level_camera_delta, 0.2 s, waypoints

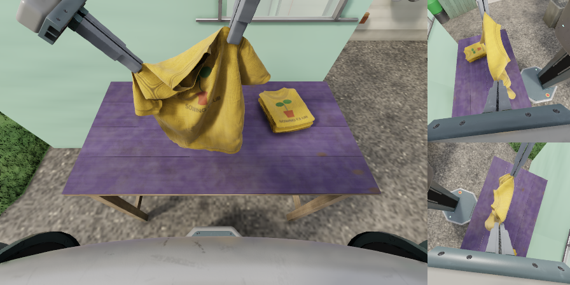R 39 183 354, -27 96 7, -18 -12 98, 2. L -173 248 356, 60 80 0, -6 4 -100, 2. Base. Head 0 58. Camera 650, 0 85 53, 100 0 0

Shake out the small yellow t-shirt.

R509467501505516482498 L530518502494505474498 B500499500 E502499
